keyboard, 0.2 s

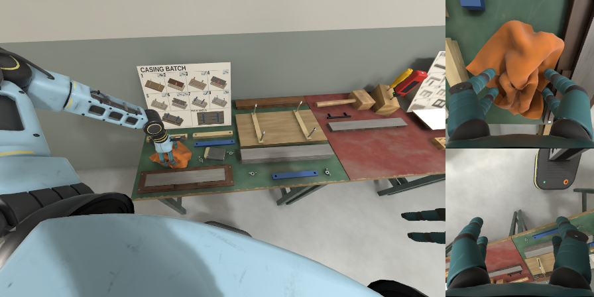R 439 327 6, 0 100 0, -96 0 27, 112, tips 19 -66 131, 19 66 131, -19 66 131, -19 -66 131. L -240 602 341, 1 100 0, 9 0 -100, 75, tips 19 46 131, 19 -46 131, -19 -46 131, -19 46 131. Base. Head 16 58. Camera 633, 0 85 53, 100 0 0

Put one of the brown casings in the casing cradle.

L> r24
